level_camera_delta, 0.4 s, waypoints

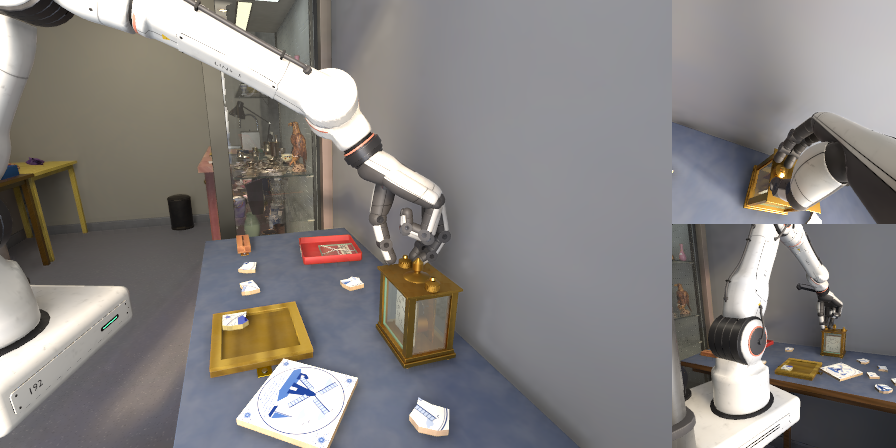R 122 242 591, -1 100 -1, 100 1 2, 26, tips 21 43 176, 34 89 178, 9 91 178, -14 59 84, -30 56 77. Base. Camera 398, 0 30 96, 100 1 0

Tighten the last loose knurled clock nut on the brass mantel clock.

R501501499502471499501t500500500i500501500m500500500r500499509l500500503 B500500500
